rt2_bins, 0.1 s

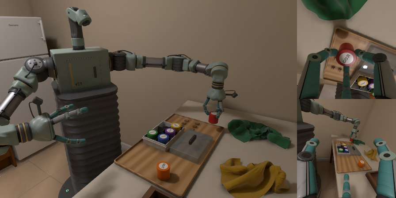R 472 -123 1066, -14 99 -7, 96 11 -27, 142, tips 0 -82 147, 71 41 147, -71 41 147. L 493 579 918, 0 1 -100, 96 -26 0, 48, tips 0 32 146, 28 -16 146, -27 -16 146. Base. Camera 1115 -216 1384, -80 48 -37, 52 86 -1

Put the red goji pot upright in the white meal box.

0 128 128 128 128 128 128 0 128 128 128 128 128 128 128 128 128 121 111 130 128 128 128 196 128 128 128 128 128 128 128 128 128 128 128 128
